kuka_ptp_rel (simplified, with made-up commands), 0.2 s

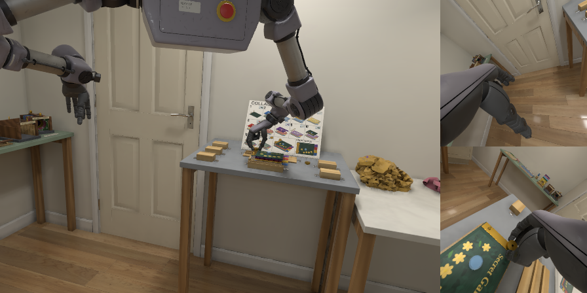R joints 4 33 88 68 -81 -74, 418 -381 77, -1 0 -100, 33 94 -1, 18, tips 14 30 124, 22 63 126, 5 62 125, -11 40 60, -27 38 54. L joints -49 55 142 4 -54 53, 291 343 216, 0 0 -100, -100 0 0, 96, tips 15 12 123, 26 -105 124, 5 -106 125, -16 -106 122, -40 -102 103. Torso joints 757. Base. Camera -815 146 400, 93 -26 -24, -26 -96 7

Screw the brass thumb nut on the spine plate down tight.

R: PTP_REL {A1 -7.97, A2 0.09, A3 8.07, A4 -9.64, A5 14.83, A6 25.06}
R: GRIP(2.8)
R: SET_little({little_x 0.0, little_y 1.0, little_z -1.7})
L: PTP_REL {A1 0.15, A2 -0.20, A3 0.02, A4 0.13, A5 -0.11, A6 -0.27}
